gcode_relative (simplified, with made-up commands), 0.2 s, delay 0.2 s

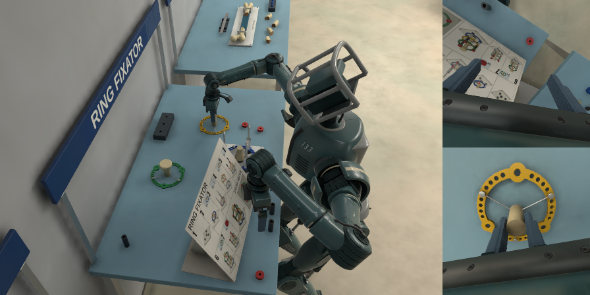R 391 -481 47, 0 0 -100, 30 95 0, 27. L 334 279 296, 0 0 -100, 0 100 0, 110. Base. Camera 503 971 1245, -7 -72 -69, -99 13 -3

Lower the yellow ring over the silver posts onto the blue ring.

T1 G91 G1 X-0.4 Y1.3 Z17.8 A0.0 B0.0 C0.0 S0.1
